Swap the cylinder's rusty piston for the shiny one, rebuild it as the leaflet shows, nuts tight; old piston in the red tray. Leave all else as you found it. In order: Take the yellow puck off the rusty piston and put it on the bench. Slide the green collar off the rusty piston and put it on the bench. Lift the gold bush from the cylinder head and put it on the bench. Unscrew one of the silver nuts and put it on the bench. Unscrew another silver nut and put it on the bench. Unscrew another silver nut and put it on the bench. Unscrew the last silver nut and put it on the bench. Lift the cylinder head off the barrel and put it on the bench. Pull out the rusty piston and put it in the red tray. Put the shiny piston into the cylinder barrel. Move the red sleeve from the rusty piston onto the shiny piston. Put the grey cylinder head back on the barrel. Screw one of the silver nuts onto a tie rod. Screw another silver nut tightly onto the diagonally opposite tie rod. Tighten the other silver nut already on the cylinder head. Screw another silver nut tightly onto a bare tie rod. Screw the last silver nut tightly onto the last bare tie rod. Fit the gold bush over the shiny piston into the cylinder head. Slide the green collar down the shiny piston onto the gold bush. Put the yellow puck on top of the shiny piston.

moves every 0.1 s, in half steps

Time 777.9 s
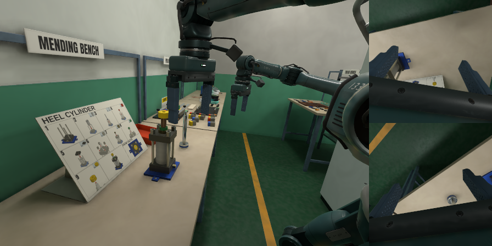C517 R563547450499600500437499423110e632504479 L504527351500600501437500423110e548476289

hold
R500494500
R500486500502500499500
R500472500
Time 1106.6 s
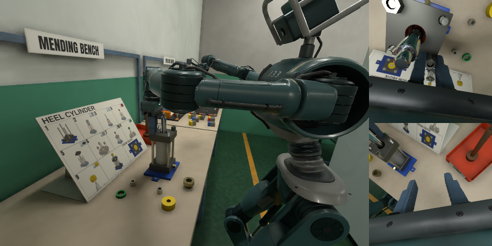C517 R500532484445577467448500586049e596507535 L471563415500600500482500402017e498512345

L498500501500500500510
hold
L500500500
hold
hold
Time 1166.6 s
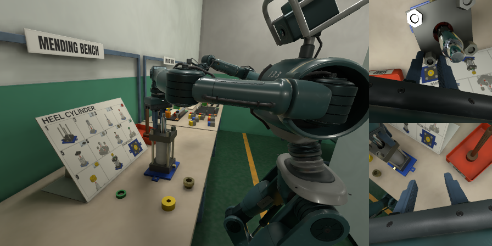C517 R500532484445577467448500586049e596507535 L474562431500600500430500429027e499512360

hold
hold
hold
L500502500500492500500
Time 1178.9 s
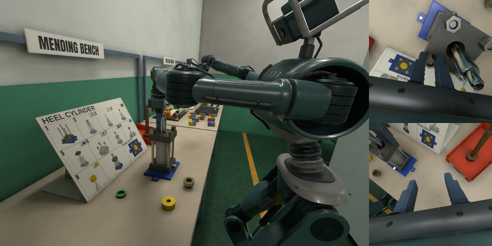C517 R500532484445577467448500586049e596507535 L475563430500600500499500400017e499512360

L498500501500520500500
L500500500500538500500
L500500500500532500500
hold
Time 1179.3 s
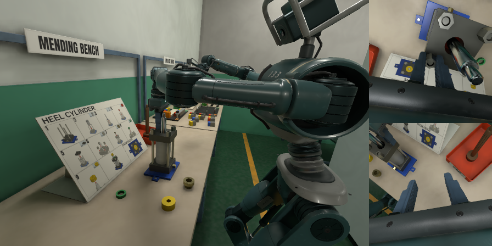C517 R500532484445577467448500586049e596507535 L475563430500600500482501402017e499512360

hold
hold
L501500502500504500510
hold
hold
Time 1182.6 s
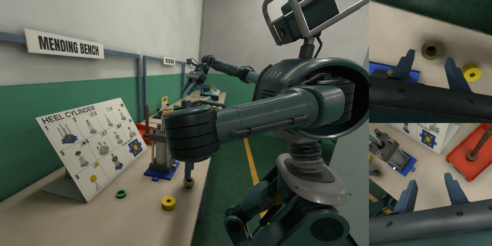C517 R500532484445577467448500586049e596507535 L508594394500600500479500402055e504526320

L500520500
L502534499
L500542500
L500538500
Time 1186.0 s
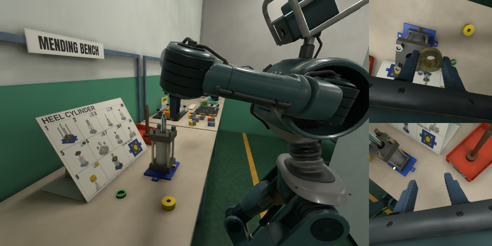C517 R500532484445577467448500586049e596507535 L490541409500600500476500403041e500502334

L438436553e501458567
L439448555e508448568
L442460552e511454570
L452486541
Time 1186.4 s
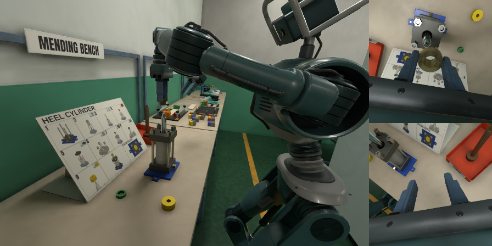C517 R500532484445577467448500586049e596507535 L478530420501600500476500403041e501493349

L464510529501502502500
L479526516
L492526506
L498516501
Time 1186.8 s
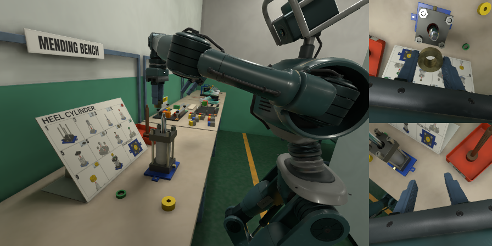C517 R500532484445577467448500586049e596507534 L474535423500600500476500403041e501494354

hold
hold
hold
L512500497
L525502493
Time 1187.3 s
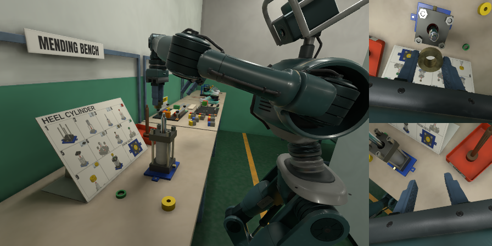C517 R500532484445577467448500586049e596507535 L475536423500600500476500403041e501495354

L533508490
L531518491
L520528496
L507536497
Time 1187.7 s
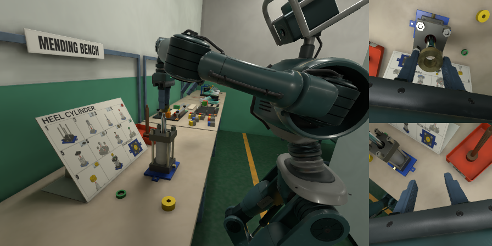C517 R500532484445577467448500586049e596507535 L481538421500600500476500403041e500496350

L502540499
L500544500
L499550503
L502556504
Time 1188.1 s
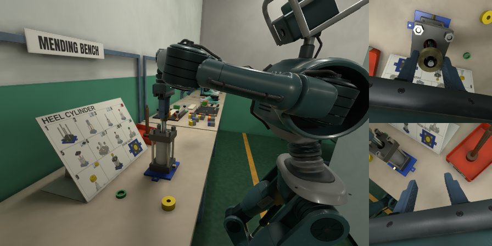C517 R500532484445577467448500586049e596507535 L481549421500600500476500403041e499501349

L502546504
L502532504
L502516504
L503506501
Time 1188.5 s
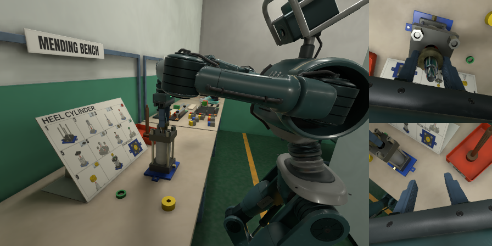C517 R500532484445577467448500586049e596507534 L481557421500600500476499403041e499505349

hold
L501498502
hold
L501502502
L501506502
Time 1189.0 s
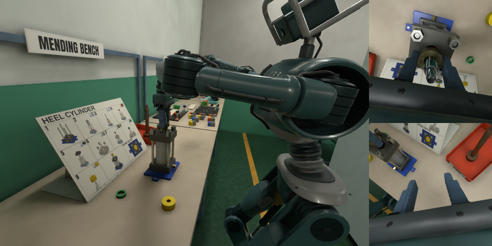C517 R500532484445577467448500586049e596507535 L481557421500600500476500403041e499505349

L501510502
L501510502502500499500
L501510502
L503510501
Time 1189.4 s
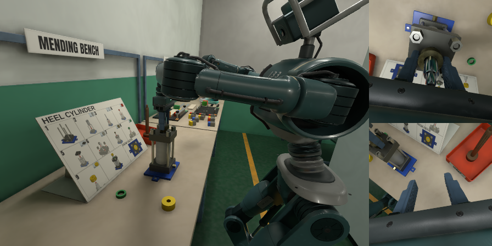C517 R500532484445577467448500586049e596507535 L481560421500600500476500403041e498506349

L503512503
L502512504
L502516504
L502522504
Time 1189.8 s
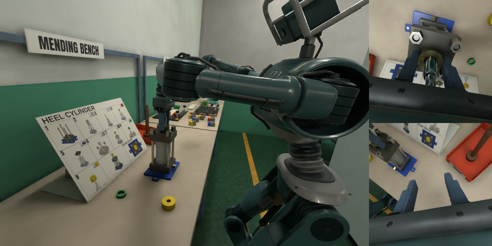C517 R500532484445577467448500586049e596507534 L481560421500600500476500403041e498507349

L501526502
L501530502
L502536504
L503540503
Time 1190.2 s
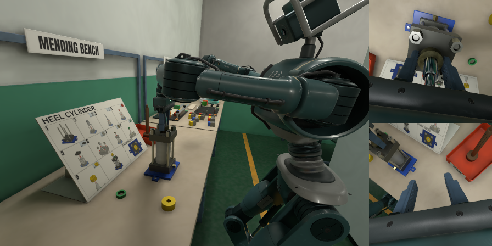C517 R501532484445577467448500586049e596507535 L481560421499600501476501403042e498507348

L499500503
L501498502
hold
hold
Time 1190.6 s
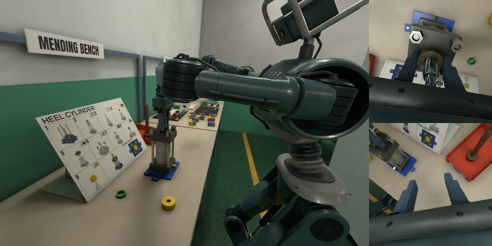C517 R500532484445577467448500586049e596507535 L481560421500600500476500403041e498507349

hold
hold
L503500503
L503502503
L503506503
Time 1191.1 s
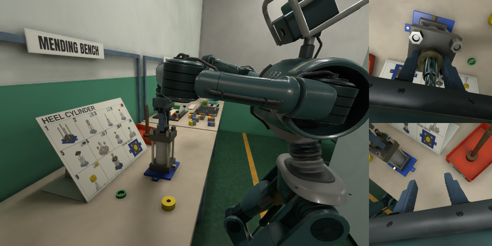C517 R500532484445577467448500586049e596507534 L481560421499600500476500403041e498507349

L503508503
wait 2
L503508501
L500506500
hold
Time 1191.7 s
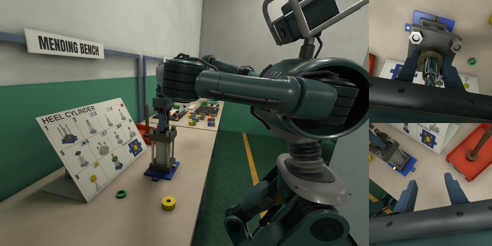C517 R500532484445577467448500586049e596507535 L481560421499600501476500403041e498507348

hold
L500508500
hold
L502506499
hold
L500508500
hold
L498506501
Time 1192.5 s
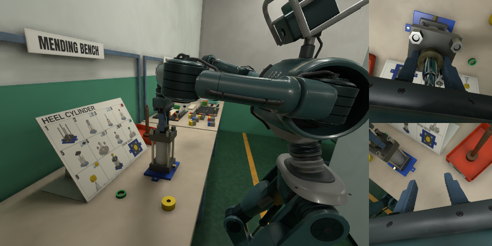C517 R500532484445577467448500586049e596507535 L481560421500600501476501403041e498507348

L499506503
L502506504
hold
L503508503
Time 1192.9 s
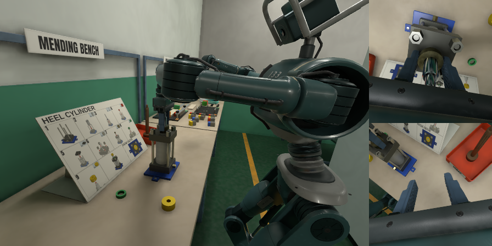C517 R500532484445577467448500586049e596507534 L481560421500600500476500403041e498507349

hold
L505506502
hold
L506506499
hold
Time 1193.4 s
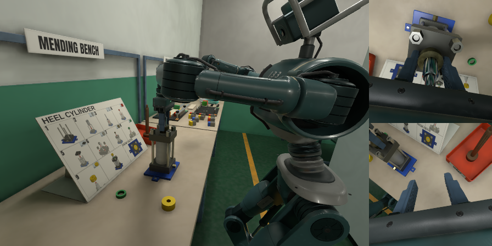C517 R500532484445577467448500586049e596507535 L481560421499600501476500403041e498507348

L504506498
hold
L501508497
L499508498
L498508496
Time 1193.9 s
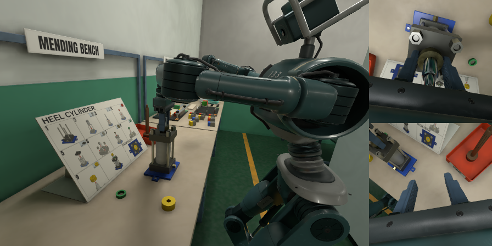C517 R500532484445577467448500586049e596507535 L481560421500600501476501403041e498507348

L497506497
L496506500
L494508501
hold
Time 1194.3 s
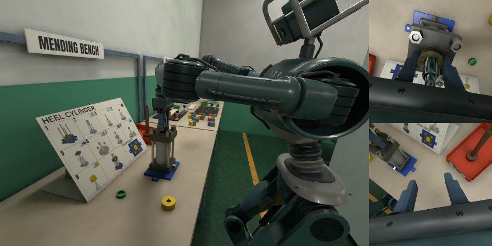C517 R500532484445577467448500586049e596507535 L481560421500600501475501403041e498507348

L497506503
R498502501
L498508505
L499506507
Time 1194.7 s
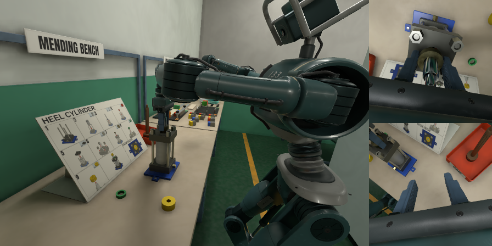C517 R500532484445577467448500586049e596507534 L480560421500600500476500403041e498507349

L501506506
L505506507
hold
L508506503
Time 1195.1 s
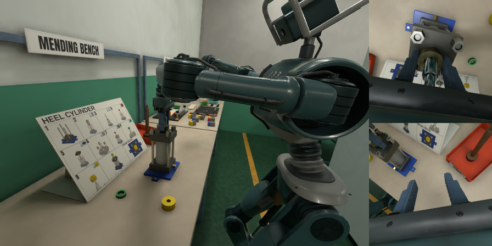C517 R500532484445577467448500586049e596507534 L481560422499600500476500403041e498507349

L510506502
L509506500
L505506498
L505506496
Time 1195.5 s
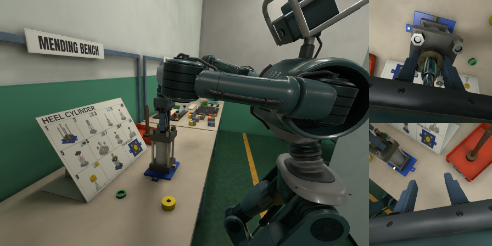C517 R500532484445577467448500586049e596507535 L481560422499600501476500403041e498507349

L507508495
L503508492
L500508491
L500506491
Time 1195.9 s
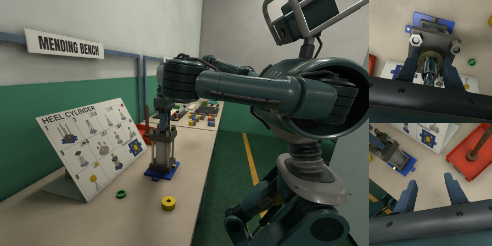C517 R500532484445577467448500586049e596507535 L482560421500600501476501403041e498507348

L499506492
L495508493
L493508494
L491506495
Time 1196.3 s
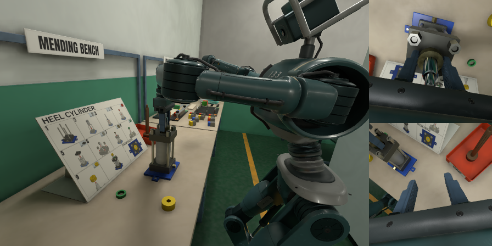C517 R500532484445577467448500586049e596507535 L481560421500600501476501403041e498507347

L489506496
L490506498
L491506500
L493506499
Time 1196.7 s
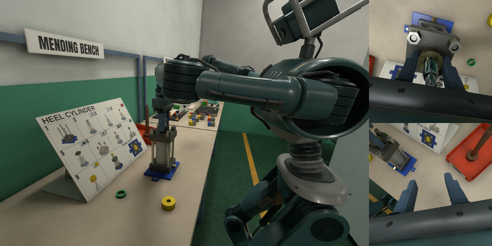C517 R501532484445577467448500586049e596507535 L481561420501600500476501403041e498508348

L497506497
hold
L497506499
hold
L496508500
L492506501
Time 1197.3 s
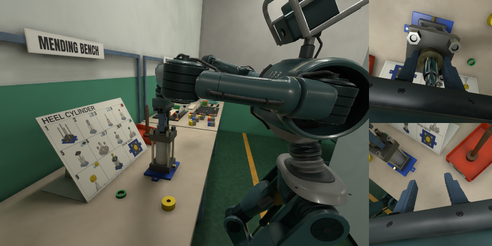C517 R500532484445577467448500586049e596507534 L481561421500600500476500403041e498507348

L491506504
hold
L496506500501500502500
L497506499
hold
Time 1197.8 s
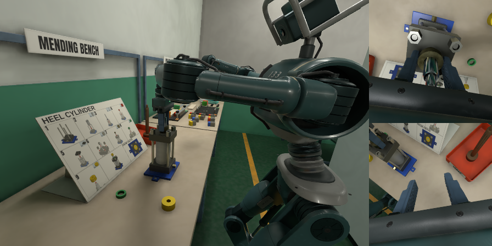C517 R500532484445577467448500586049e596507535 L481561421501600500475500403041e498507348

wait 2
L496506500
L495506502
L494506507
hold
L494506507
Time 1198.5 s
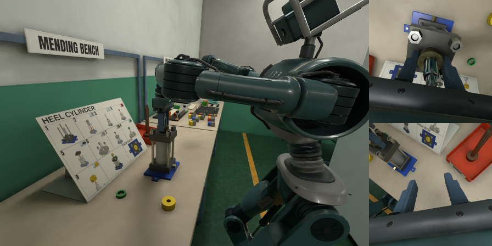C517 R500532484445577467448500586049e596507534 L480561421501600499475499403041e498507349

L496506502
L497506499
hold
hold
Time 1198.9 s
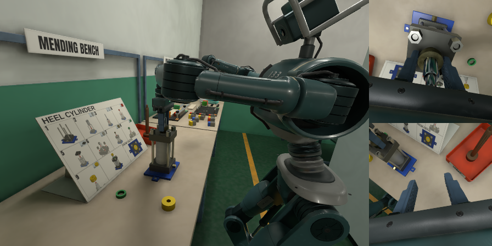C517 R500532484445577467448500586049e596507535 L480561421501600500475500403041e498507349

hold
L497506503
L498506505
L500506509
hold
L501506513
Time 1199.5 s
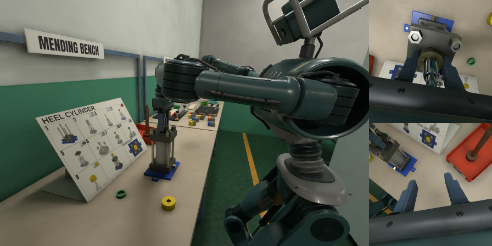C517 R500532484445577467448500586049e596507534 L480561421500600499476499403041e498507349

L504506514
L506506513
L504506509504502500500
L505506507
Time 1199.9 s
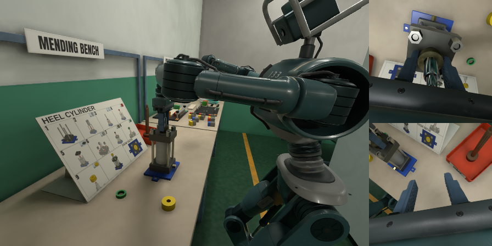C517 R500532484445577467448500586049e596507534 L480561421500600498476498403041e498507350

L503504503504504500500
L502504499
L501506497502500499500
L500506496
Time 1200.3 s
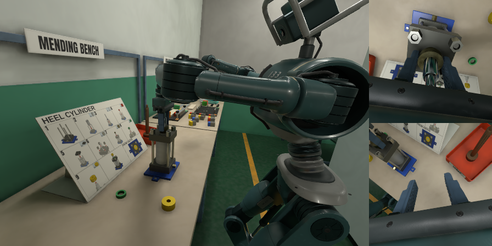C517 R500532484445577467448500586049e596507535 L480561421500600500475500403041e498507348

L500506496500498500500
L498506496
hold
hold
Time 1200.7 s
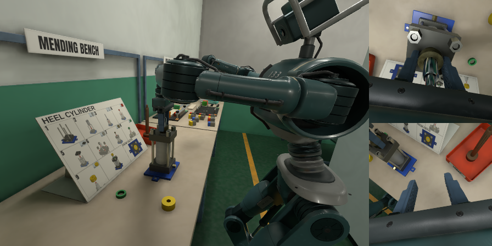C517 R500532484445577467448500586049e596507535 L480561421500600501475501403041e498508348

L501508497
L503508497
L502508495
L504506494
L506506493
L508508492
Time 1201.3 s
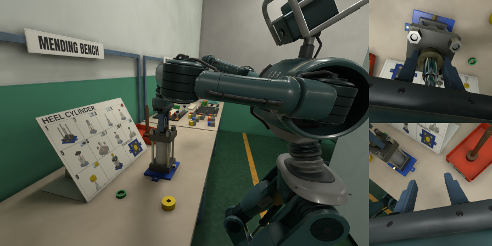C517 R500532484445577467448500586049e596507535 L480561421499600501476501403041e498507347

L509508490
L508508488
L506508489
L503506492
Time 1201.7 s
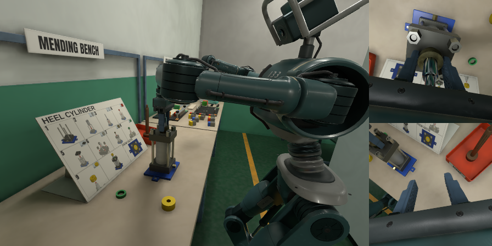C517 R500532485445577467448500586049e596507535 L481561421498600502475502403041e498507346

L500502496
L498500496
L497500499
L496504500
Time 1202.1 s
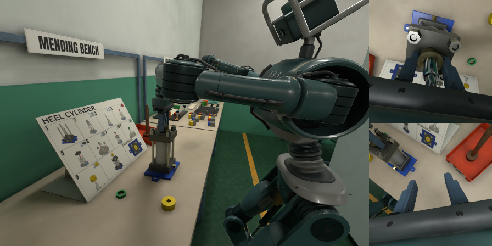C517 R500532484445577467448500586049e596507534 L481561421500600501475500403041e498507347

L496504500500498500500
L496506500
L496506500500500500500
L497506499
hold
L499508498
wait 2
L497506499
L499506498
L498506496
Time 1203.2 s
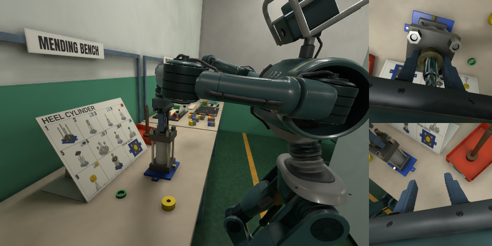C517 R500532484445577467448500586049e596507535 L480561421500600501475501403041e498508348

L496506495
hold
L495508493
L492508492
L490508491
L487506490
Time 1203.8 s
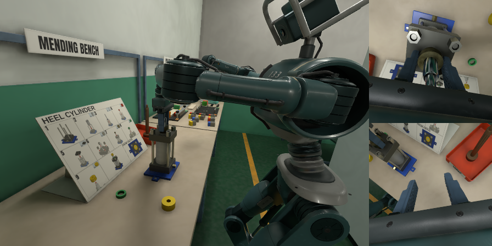C517 R501532484445577467448500586049e596507535 L480561421500600501475501403041e498508347

L485508491
hold
L488508492
L491508495
L494508496
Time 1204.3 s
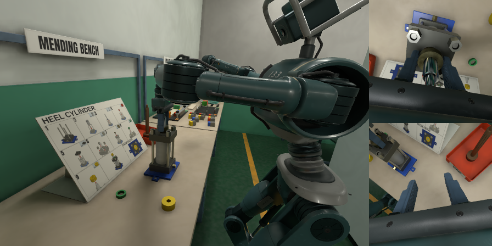C517 R501532484445577467448500586049e596507535 L480561421501600502475502403041e498508347

L497508499
L499506498
L500506500
L502506499
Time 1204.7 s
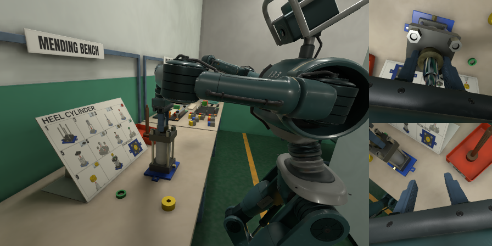C517 R500532484445577467448500586049e596507534 L480561421500600501475501403041e498508348

L503508501500502500500
hold
L500506500500502500500
L501506502
L500506504
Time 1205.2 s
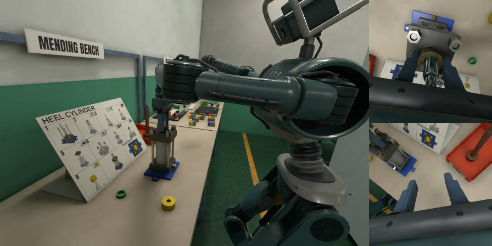C517 R500532484445577467448500586049e596507535 L480561421500600501474501403041e498508348

hold
L501506506
hold
L501506508
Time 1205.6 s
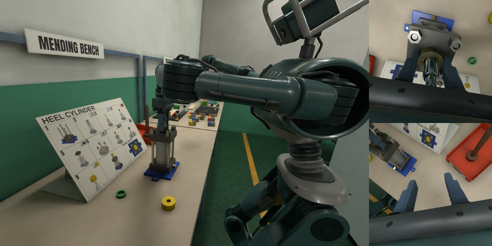C517 R500532484445577467448500586049e596507534 L480561421500600500474500403041e498508349

L502506505
L502506505502502499500
L502506505502504499500
L503506507
